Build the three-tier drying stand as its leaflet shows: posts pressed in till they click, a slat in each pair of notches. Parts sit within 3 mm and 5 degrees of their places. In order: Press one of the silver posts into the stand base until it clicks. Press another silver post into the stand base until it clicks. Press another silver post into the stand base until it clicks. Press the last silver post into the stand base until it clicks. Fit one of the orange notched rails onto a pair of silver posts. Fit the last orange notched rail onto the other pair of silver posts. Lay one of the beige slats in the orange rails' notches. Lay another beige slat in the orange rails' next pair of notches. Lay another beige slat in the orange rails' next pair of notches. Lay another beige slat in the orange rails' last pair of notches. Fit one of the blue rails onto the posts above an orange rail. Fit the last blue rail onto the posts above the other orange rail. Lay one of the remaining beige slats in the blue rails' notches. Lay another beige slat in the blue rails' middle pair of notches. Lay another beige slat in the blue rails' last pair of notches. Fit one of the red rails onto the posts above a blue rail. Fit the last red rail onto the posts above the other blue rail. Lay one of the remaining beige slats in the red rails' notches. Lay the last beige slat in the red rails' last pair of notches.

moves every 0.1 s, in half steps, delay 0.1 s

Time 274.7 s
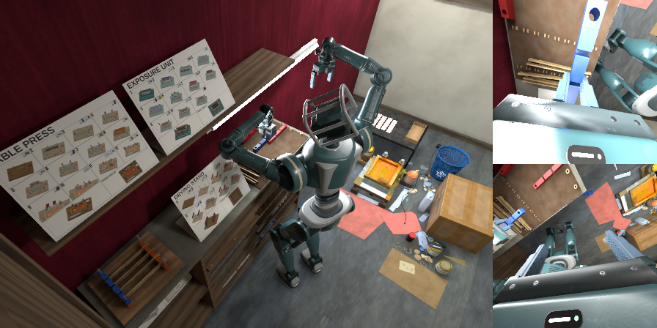C548 R598734610500600501585500553110e662707581 L523804573501600501579500439019e475763517

B487536500
B486538500
B485539500
B485539500
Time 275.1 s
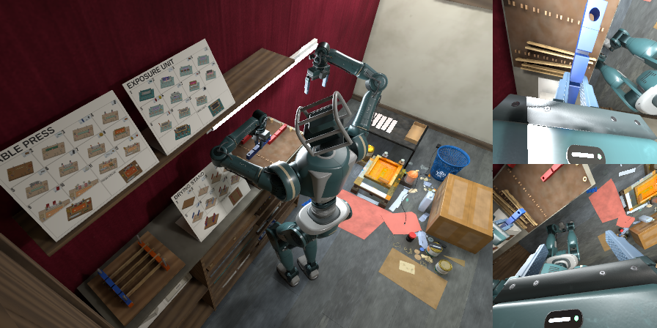C548 R589734597500600501585500552110e652707568 L514804560501600501579500439019e465763504

B485539500
B486539499
B486537499
B487535500
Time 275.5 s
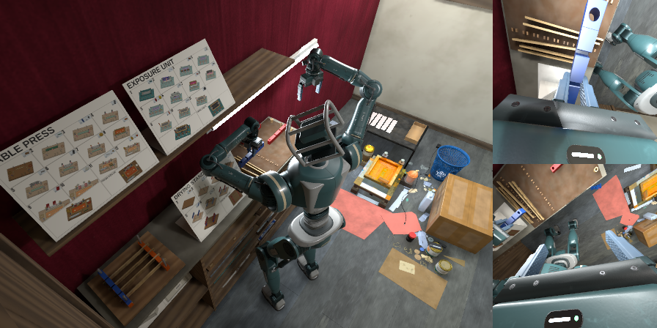C548 R578734583500600501585499552110e642707554 L503804546501600501579500439019e454763490

B488532500
B489530500
B489527500
B491524500
